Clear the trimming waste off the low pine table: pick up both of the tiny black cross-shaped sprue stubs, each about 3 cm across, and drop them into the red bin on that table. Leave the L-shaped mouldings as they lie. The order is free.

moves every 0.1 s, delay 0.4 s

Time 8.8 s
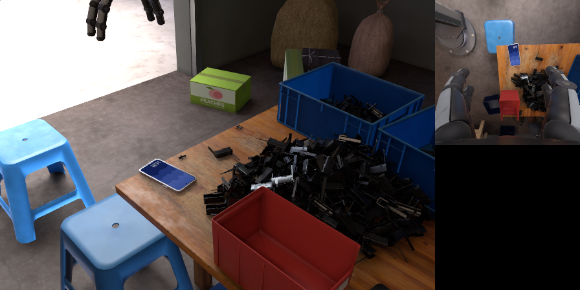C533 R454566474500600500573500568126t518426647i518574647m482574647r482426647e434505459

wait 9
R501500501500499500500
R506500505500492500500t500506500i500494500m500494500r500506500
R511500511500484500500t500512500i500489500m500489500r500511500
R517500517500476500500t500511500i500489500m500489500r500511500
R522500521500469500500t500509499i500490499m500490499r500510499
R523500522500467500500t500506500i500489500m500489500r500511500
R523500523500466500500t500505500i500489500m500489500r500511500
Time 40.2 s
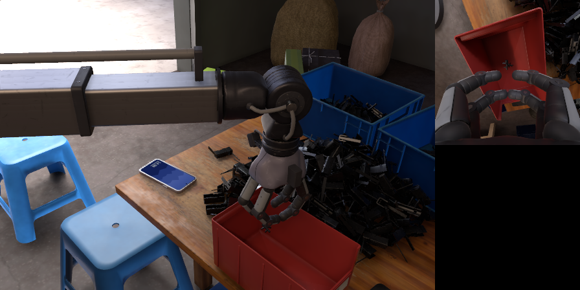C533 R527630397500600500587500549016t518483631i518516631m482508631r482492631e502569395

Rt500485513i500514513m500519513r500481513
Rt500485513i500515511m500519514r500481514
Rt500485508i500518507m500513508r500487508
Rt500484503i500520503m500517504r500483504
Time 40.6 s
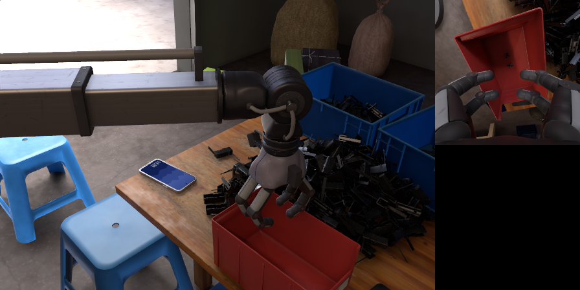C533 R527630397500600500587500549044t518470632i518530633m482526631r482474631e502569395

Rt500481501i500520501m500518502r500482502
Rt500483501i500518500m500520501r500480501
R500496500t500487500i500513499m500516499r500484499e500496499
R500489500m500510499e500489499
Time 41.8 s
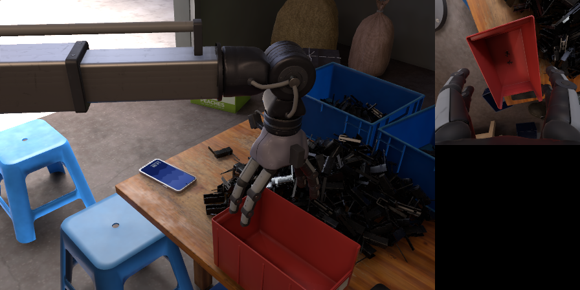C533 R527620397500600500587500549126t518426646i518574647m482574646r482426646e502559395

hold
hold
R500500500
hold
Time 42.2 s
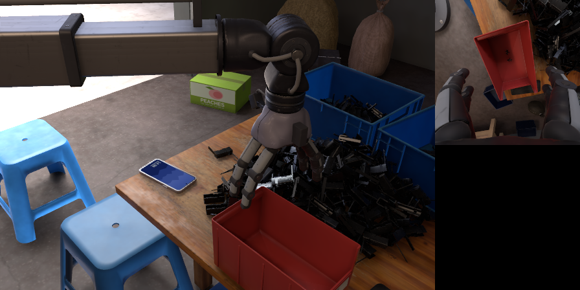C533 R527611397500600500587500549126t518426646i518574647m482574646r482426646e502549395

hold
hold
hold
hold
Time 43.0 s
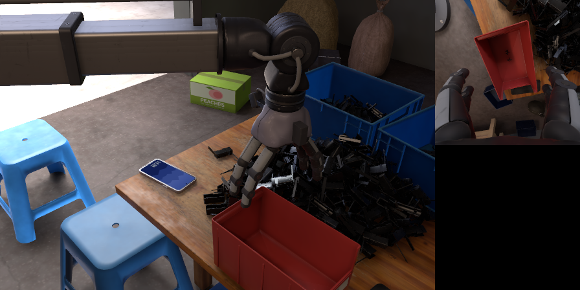C533 R527610397500600500587500549126t518426646i518574647m482574646r482426646e502549395

hold
hold
hold
hold
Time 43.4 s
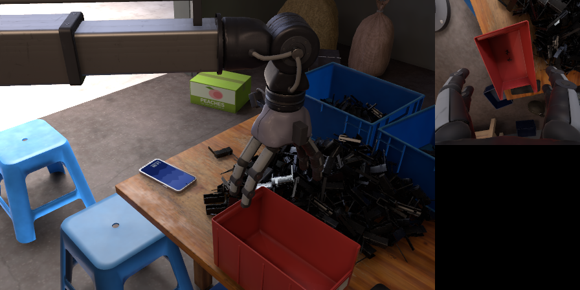C533 R527610397500600500587500549126t518426646i518574647m482574646r482426646e502549395

done
